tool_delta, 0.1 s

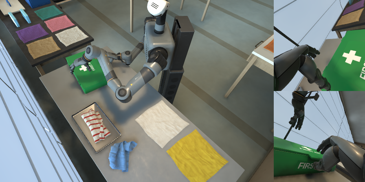R -262 1020 1072, -76 60 -24, -64 -76 12, 39, tips 17 19 124, 26 73 125, 6 75 125, -15 76 121. L -383 923 889, -7 100 2, 100 7 7, 96, tips 17 13 122, 29 -106 123, 6 -107 125, -18 -107 121. Base. Camera 1106, 2 80 60, 100 -3 0

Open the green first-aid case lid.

R499498494500502515501t500499500i500502500m500500500r500500500 L505493503495500495500t500500500i500499500m500499500r500500500 B500500500
